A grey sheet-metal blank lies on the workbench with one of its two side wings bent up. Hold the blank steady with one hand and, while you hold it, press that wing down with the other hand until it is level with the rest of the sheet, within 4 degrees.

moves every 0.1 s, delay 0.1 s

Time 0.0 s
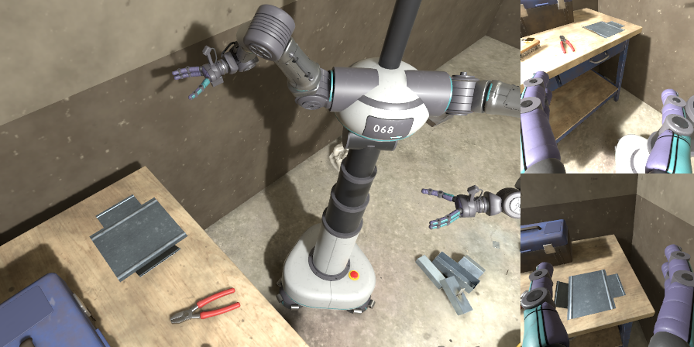C550 R454640443415517450449498586083t500450596i508549597m492549597e505595426 L601676378404526509510504599083t500550596i508451597m492451597e670627404

hold
R498502497501499501500t500504500i500496500m500496500 L499500500499500500500t500496500i500504500m500504500
R495505492503497504500t500507500i500493500m500493500 L497500500498499500500t500493500i500507500m500507500
R491510484506495507500t500510500i500490500m500490500 L494499500497499500500t500490500i500510500m500510500
R488515477509493510500t500510500i500490500m500490500 L492499500495499500500t500489500i500510500m500510500
R488518471510492513500t500509500i500490500m500490500 L489499499492498500500t500491500i500511500m500511500
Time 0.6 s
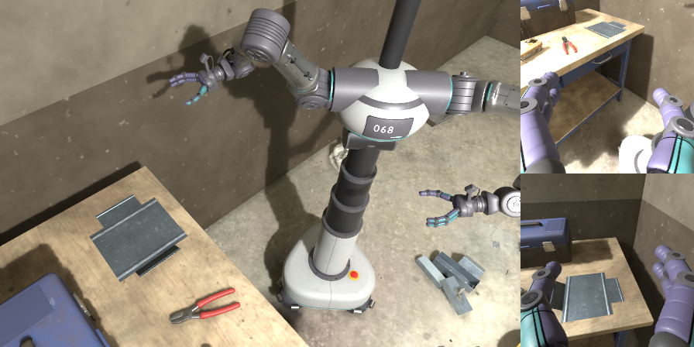C550 R451643437417514446445488582070t500459596i508540597m492540597e503597425 L599676378404526507509508599071t500541596i508460597m492460597e670627404

R489520468509493514500t500507500i500489500m500489500 L487499499491497501500t500493500i500510500m500510500
R490521466509494515500t500506500i500489500m500489500 L486500499491497501500t500495500i500504500m500504500
R492520464508496516500t500505500i500489500m500489500 L486500499490497501500t500497500i500499500m500499500
R495520461508499516500t500506500i500494500m500494500 L486499499490498501500t500494500i500508499m500508499
R497520459507502516500t500507500i500495500m500495500e495518483 L487499500491498500500t500504500i500501500m500501500
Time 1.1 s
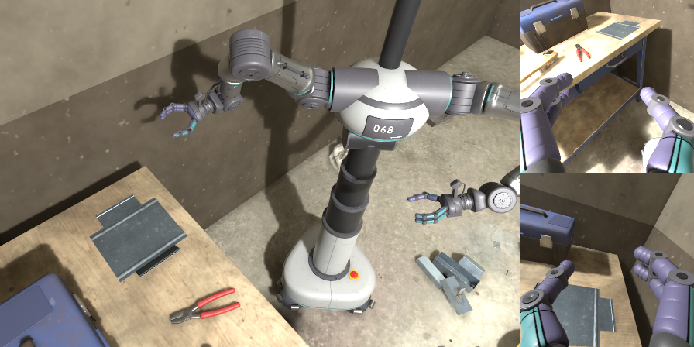C550 R446654419421501439444460572045t500469597i508525597m492525597e496605421 L592676377403525498504525597053t500532596i508468597m492468597e671631403

R500518458507505515500t500508500i500496500m500496500 L487499500491497500500t500501500i500501500m500501500
R503516458507508513500t500498499i500497499m500497499 L486499499490497501500t500499500i500501500m500501500
R506512460507511511500t500510498i500489498m500489498 L486499499490497501500i500499500m500499500
R508509464508514507500t500502500i500499500m500499500 L486500499490497501500
R509506468509515503500t500502500i500499500m500499500 L486500499491498501500i500499500m500499500
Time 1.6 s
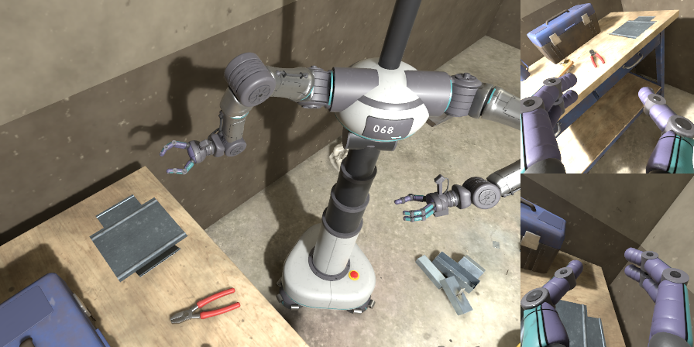C550 R447662397414488451467438572028t500477596i508517596m492517596e496613412 L584675377403523488499542591048t500531597i508471597m492471597e671638402

R509503472509515499500t500500501i500504500m500504500 L486499500491498500500
R509501477509514496500t500501500i500503500m500503500 L486499500490497500500
R509499481510513493500 L486500499490497501500
R509497484510511490500 L486500499491498501500
R509496486510510488500 L486499499491497501500
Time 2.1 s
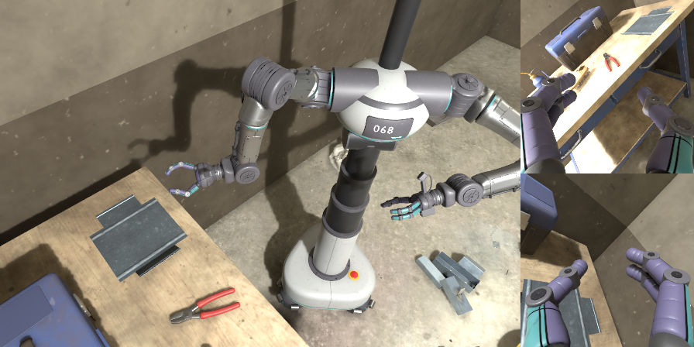C550 R453663383403503475481426565030t500479596i508520597m492520597e507609406 L576675376404520480495559581048t500530597i508471597m492471597e669656401

R509496489511508487500 L486499499490497501500
R508495490510505486500 L487499499490497501500
R508493491510503485500 L487499500491498501500
R508492493510501485500 L488499500492498500500
R507493495508500487500 L491499499494498500500
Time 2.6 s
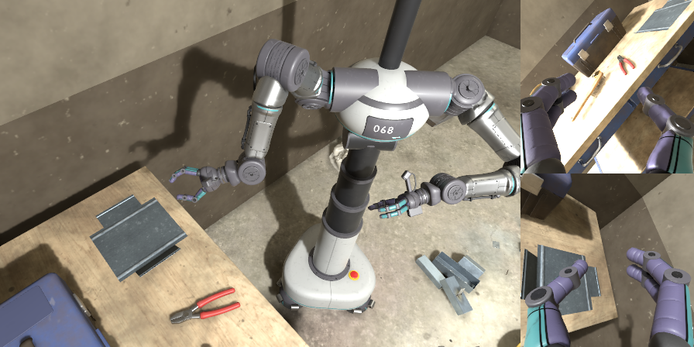C550 R457661378405530487468422554030t500479596i508520597m492520597e512602409 L569675375405515473491570570048t500530597i508471597m492471597e665667402

R505495496505499490500 L494499500496498501500
R503496498503499493500 L497500500
L499500500499500500500
hold
R500500500
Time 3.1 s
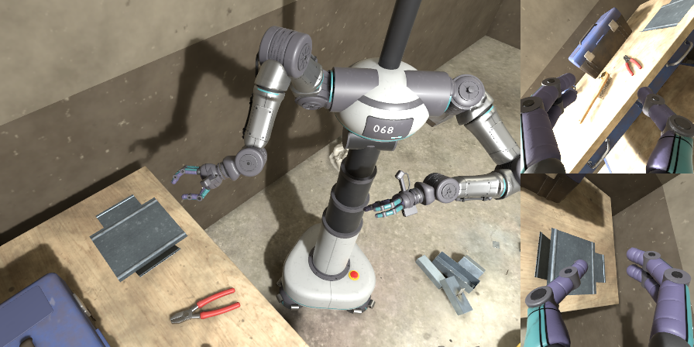C550 R459659377411543488457423548030t500479596i508520597m492520597e513598414 L567675375406513470489574566048t500530597i508471597m492471597e662671402

hold
R500501500 L500501500
R500505500e500505499 L500505500e499507501
R500510500e501510499 L500510501e499513501
R500514500e501515500 L500514500e500516500
R500518501e500519500 L500519500e500519500
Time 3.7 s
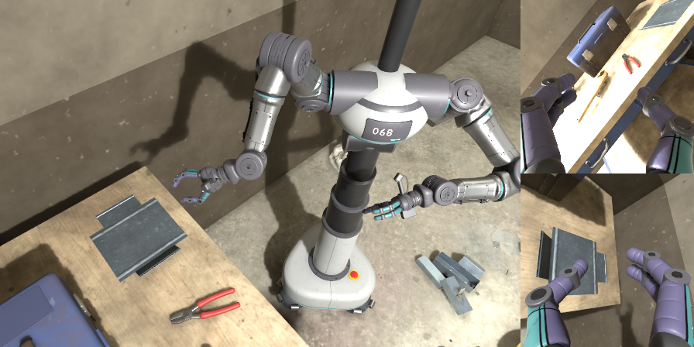C550 R459663377410543488457423548030t500479596i508520597m492520597e514600413 L567678375405513470489574566048t500530597i508471597m492471597e661674402

R500523501e499522499 L500523500e500522501
R500526500e498524497 L500525500e500523501
R500524500e499523498 L500524500e500522501
R500521500e500521499 L500521501e500521500
R500520500e500521500 L500520501e500521500
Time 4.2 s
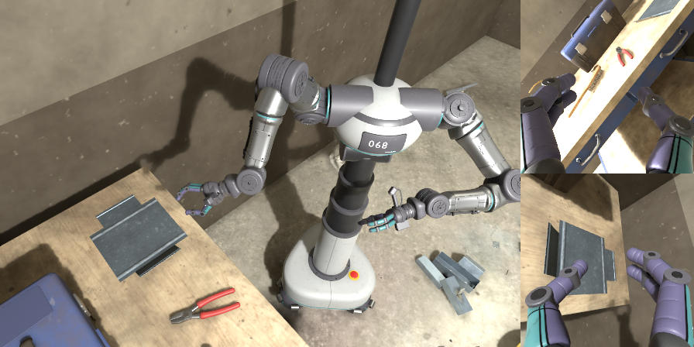C550 R459675377410543488457423548030t500479596i508520597m492520597e513612412 L567691375406513470489574566048t500530597i508471597m492471597e661686403

R500521500e500521500 L500521500e500521500
R500520501e500520501 L500519500e500520500
R500520501e500520500 L500519500e500520500
R500519500e500520500 L500519500e500520500
R500519500e500520500 L500519500e500520500
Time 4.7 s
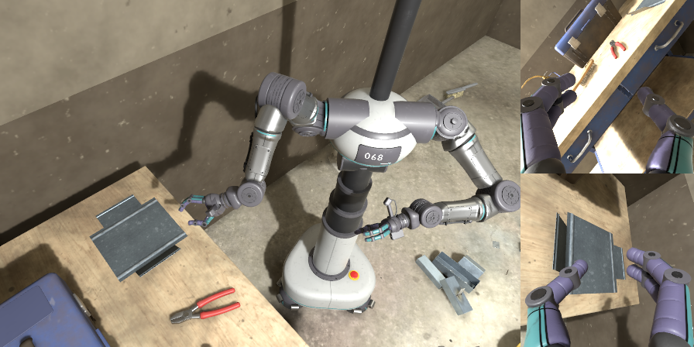C550 R459687377410543488457423548030t500479596i508520597m492520597e513623412 L567702375406513470489574566048t500530597i508471597m492471597e661697403

R500520500e500520500 L500520501e500520500
R500519500e500520500 L500520501e500520500
R501520500e500520500 L500520500e500520500
R501519500e500520501 L500519500e500519499
R500521501e500521500 L500520500e500521500
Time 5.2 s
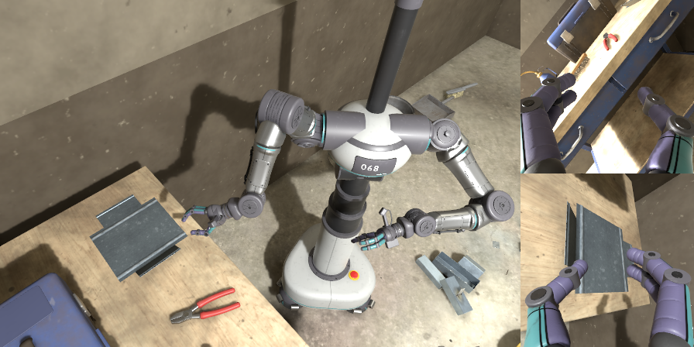C550 R459698377410543488457423548030t500479596i508520597m492520597e513634412 L567713375406513470489574566048t500530597i508471597m492471597e661708403

R500520501e500521500 L500520500e500521500
R500519500e500520500 L500520500e500520500
R500519500e500520500 L500519500e500519500
R500519500e500520500 L500519500e500519500
R500520500e500520500 L500519501e500520500
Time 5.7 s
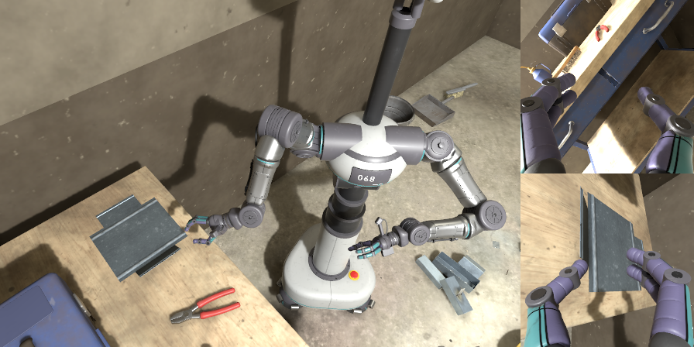C550 R459708377410543488457423548030t500479596i508520597m492520597e513645412 L567724375406513470489574566048t500530597i508471597m492471597e661719402

R500519500e500520500 L500519501e500520500
R500517500e501519502 L500517500e500519499
R500512500e502516503 L500513500e500516498
R500507500e501510502 L500507500e500510499
hold
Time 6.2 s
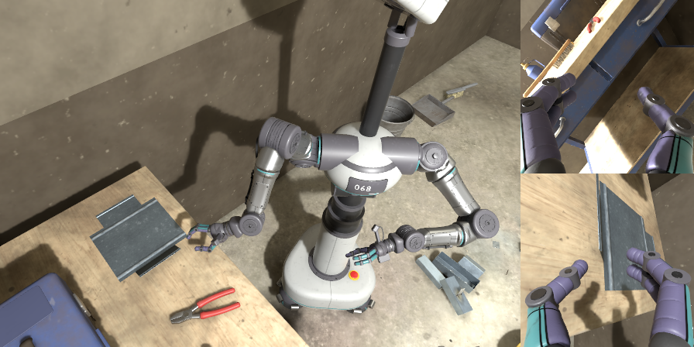C550 R459717377410543488457423548030t500479596i508520597m492520597e514655413 L567732375405513470489574566048t500530597i508471597m492471597e661729402

hold
hold
hold
R496504500t500503500i500498500m500498500
R491508500t500505500i500495500m500495500
R485512499t500505500
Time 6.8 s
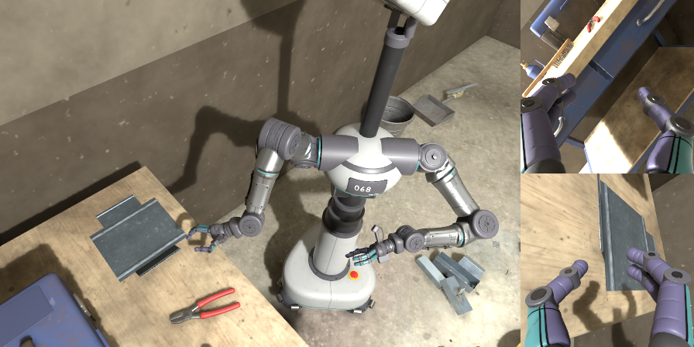C550 R458718377410543488457423548029t500479596i508520597m492520597e513656413 L567733375405513470489574566048t500530597i508471597m492471597e661730402

R482514498t500505500i500495500m500495500
R482513497t500505500i500495500m500495500
R483511497t500505500i500496500m500496500
R485508498t500505500i500495500m500495500
R486507499t500505500i500495500m500495500
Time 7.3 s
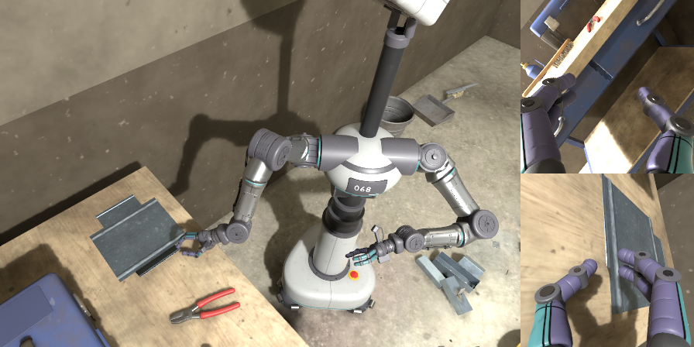C550 R450725375410543488457423548014t500487596i508513597m492513597e507663410 L567733375406513470489574566048t500530597i508471597m492471597e661730402

R489505499t500505500i500495500m500495500
R493504500t500505500i500495500m500495500
R497502500t500505500i500495500m500495500
R499500500t500505500i500495500m500495500
Rt500505497i500496498m500496498
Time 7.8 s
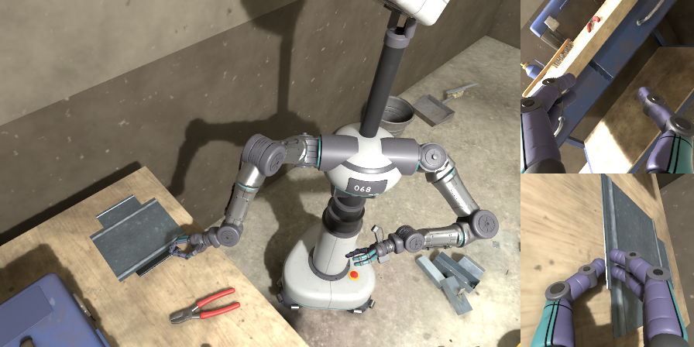C550 R445727375410543488457423548001t500494596i508507597m492507597e504666409 L567733375406513470489574566048t500530597i508471597m492471597e661730402

Rt500517488i500486492m500486492
R501500500t500526477i500479485m500479485
R506500500t500527475i500477484m500477484
R512500500
R520499501500501500500t500526477
R526499501
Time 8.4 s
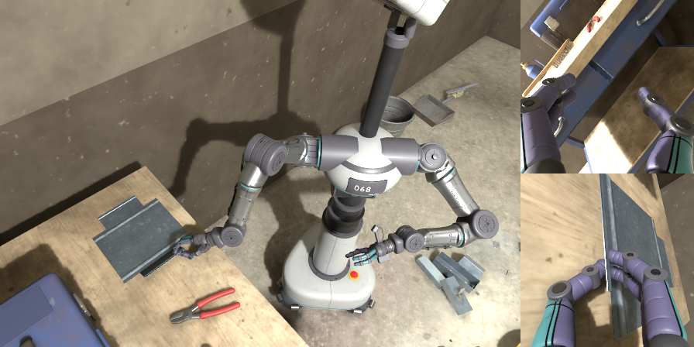C550 R448727375410543488457423548000t500497595i508505596m492505596e505665408 L567733375406513470489574566048t500530597i508471597m492471597e661730402

R529499501500501500500
R529500501500502500500
R528500501
R527500501500501500500
R523499501500501500500
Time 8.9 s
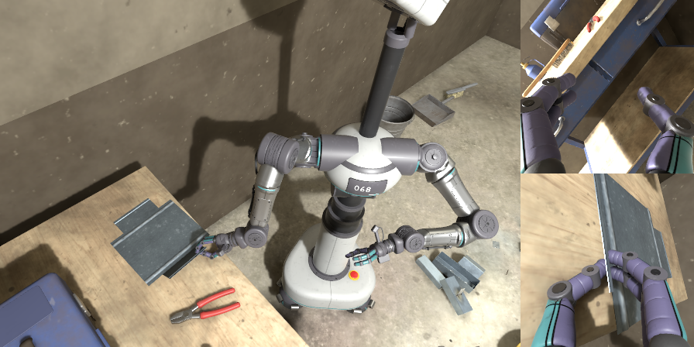C550 R463727376410543490458423548000t500497595i508504596m492505596e513662407 L567733375406513470489574566048t500530597i508471597m492471597e661730402

R516499501
R508500500m500476483
hold
hold
hold
R502499500t500515491i500488494m500487493
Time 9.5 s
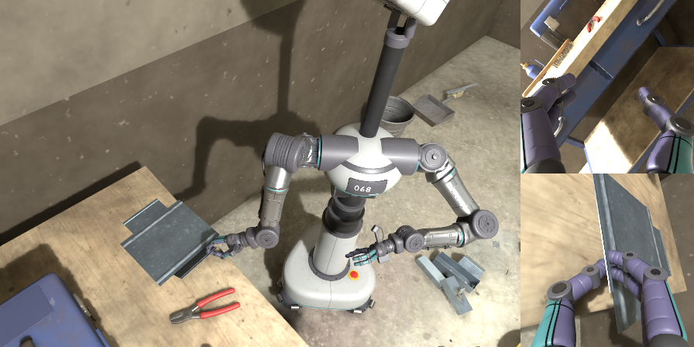C550 R469727376410543491459423549000t500497595i508504596m492505596e517661406 L567733375406513470489574566048t500530597i508471597m492471597e661730402

R504499500t500501500i500499500m500499500
R506499500t500499500i500501500m500501500
R508498501
R511495501t500500499i500500499m500500499
R514491502t500500499i500501499m500501499
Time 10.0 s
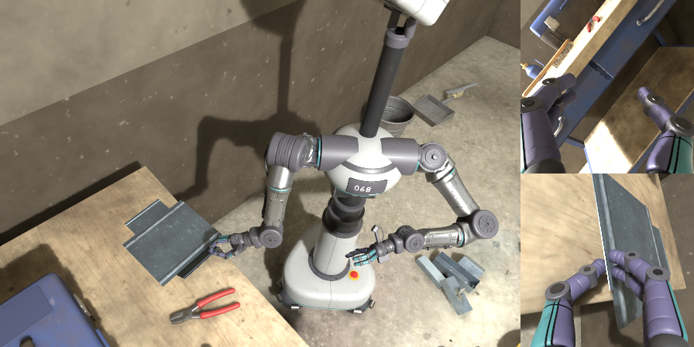C550 R472727376410543491459423549001t500494596i508506596m492507597e518660406 L567733375406513470489574566048t500530597i508471597m492471597e661730402

R513485502t500495500i500505500m500504500
R508480502t500490500i500509501m500508500
R500478502498501499500t500486500i500512501m500511500
R489479501496503498500t500487500i500513500m500512500
R474486502492505496500t500488500i500513500m500512500
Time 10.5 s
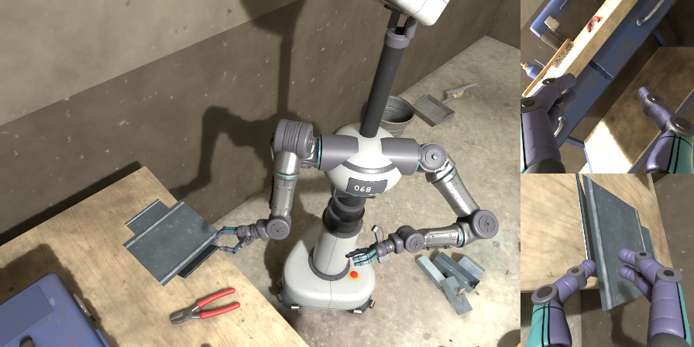C550 R475717377410544491458425551021t500483595i508516597m492516596e521654412 L567733375405513470489574566048t500530597i508471597m492471597e661730402

R462494504488506495500t500489500i500512500m500512500 L500500500
R456499505487507494500t500488500i500512500m500512500
R454501505486507493500t500488500i500512500m500512500
R453501505486507493500t500490500i500509500m500510500
R453502505486507493500i500506500
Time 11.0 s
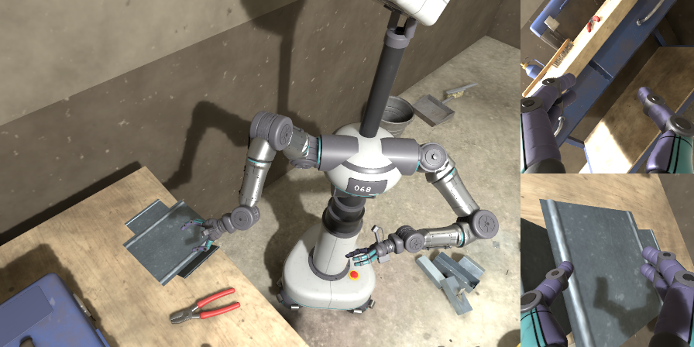C550 R454715378415552491458443571057t500466596i508534597m492533597e508655419 L567733375406513470489574566048t500530597i508471597m492471597e661730402

R454505504486507493500
R454508504485508494500
R454510505485508494500
R454511505486507493500
R454511504486507493500
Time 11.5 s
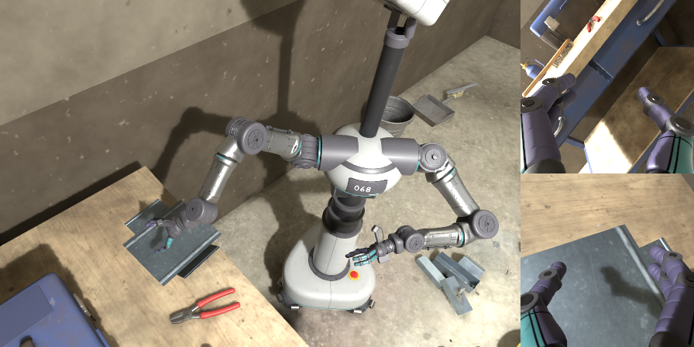C550 R429719381421560488464470588065t500461596i508538597m492538597e493664424 L567733375406513470489574566048t500530597i508471597m492471597e661730402

R456510504486507494500
R464508504489506495500
R474505503493504497500
R487502502496502499500
R496500501
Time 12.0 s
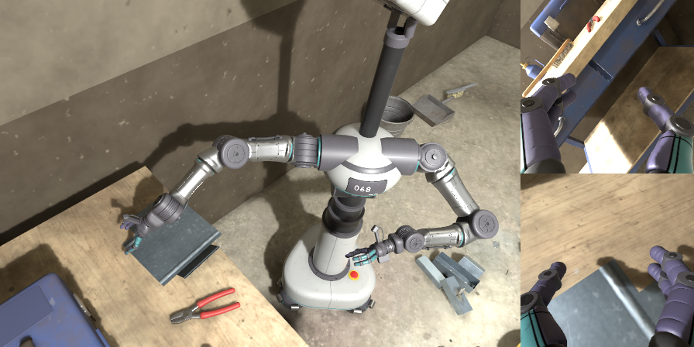C550 R410724382425564484472491595065t500461596i508538597m492538597e481681426 L567733375406513470489574566048t500530597i508471597m492471597e661730402

hold
hold
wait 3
R501499499
hold
R500499500
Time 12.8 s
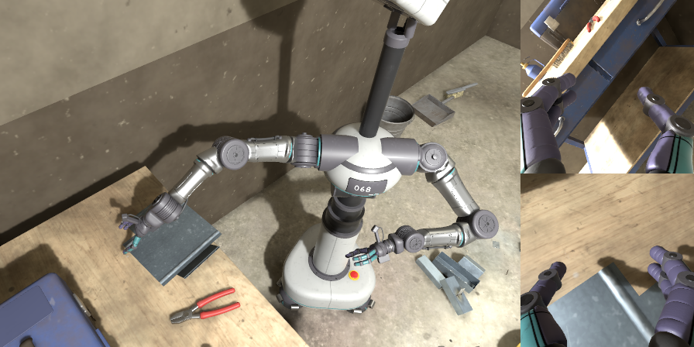C550 R410724382425564483472492596065t500461596i508538597m492538597e481682426 L567733375406513470489574566048t500530597i508471597m492471597e661730402

hold
hold
R501504500
R502508500
R503512499500499500500
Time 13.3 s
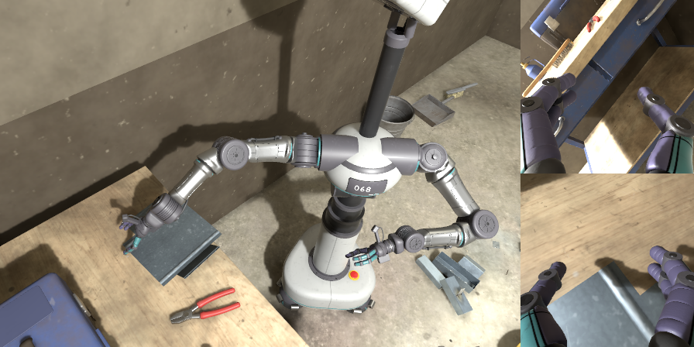C550 R410725382425564484472492596065t500461596i508538597m492538597e481682426 L567733375406513470489574566048t500530597i508471597m492471597e661730402

R504515499
R503515500
R501510500
R501507500
R500505500
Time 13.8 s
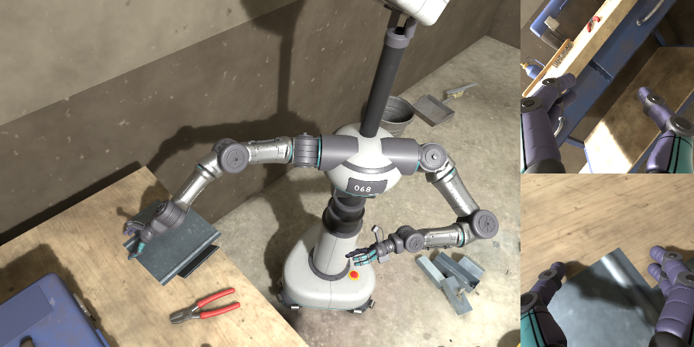C550 R411731382425564483471492595065t500462596i508538597m492538597e481684425 L567733375405513470489574566048t500530597i508471597m492471597e661730402

R500505501t500499501
hold
hold
hold
hold
Le501495497
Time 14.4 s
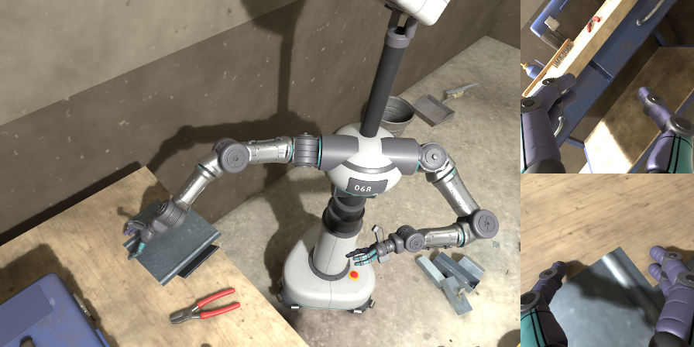C550 R411731382425564482471493595064t500462596i508538597m492538597e481684425 L567733375405513470489574566048t500530597i508471597m492471597e661730402

Le502489494
Rt500498500 Le502488494
Le501490495
L498500500e500490494
R502505501 L492500502e494494492
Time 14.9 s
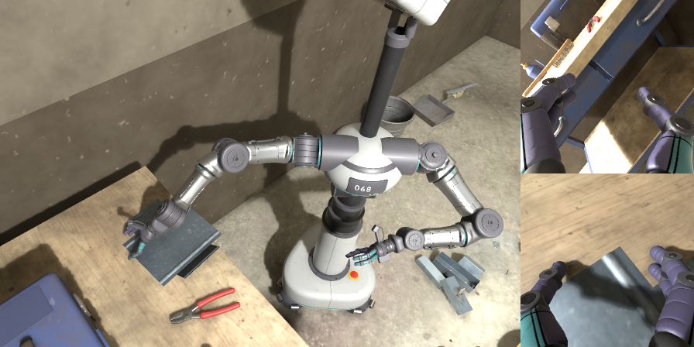C550 R411731382425564482471493595064t500462596i508538597m492538597e481684425 L567733375405513470489574566048t500530597i508471597m492471597e662726400

R505504501m500499501 L483499505
R510503502 L470498509499501499500
R514501502 L460498512
R520501502502501499500t500498499 L456498513498501499500
R526501504501502499500 L455498514
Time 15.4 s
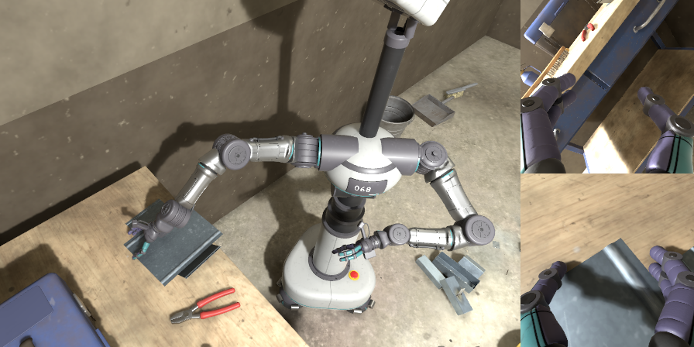C550 R415731382425564482471493595065t500461596i508538597m492538597e482680425 L555732378405513471490575565048t500530597i508471597m492471597e651726393

R530501505501503500500m500499500 L455498514
R531501505501503500500 L455498514499500499500e453508496
R526501505501503500500 L456497514498501499500e453506500
R519501504m500499499 L456497514498501499500
R511501502500501500500t500501501 L455498514498501499500
